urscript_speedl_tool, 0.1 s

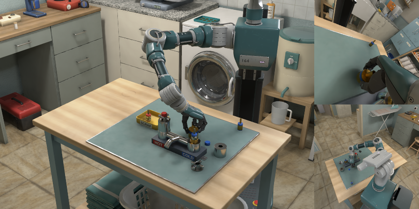R 141 941 1545, 1 100 0, 96 -1 28, 34, tips 15 22 124, 24 71 125, 6 72 125, -10 43 56, -22 41 51. Base. Camera 1001, -1 47 88, 100 1 0

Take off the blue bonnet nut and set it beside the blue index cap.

speedl(in_tool([0.004, -0.003, 0.054, -0.01, 0.01, 0.03]), a=5)
rq_move(203)
set_thumb([0.000, 0.000, 0.000])
set_index([0.000, 0.000, 0.000])
set_middle([0.000, 0.000, 0.000])
set_ring([0.000, 0.000, 0.000])
set_little([0.000, 0.000, 0.000])
set_base([0.000, 0.000, 0.00])
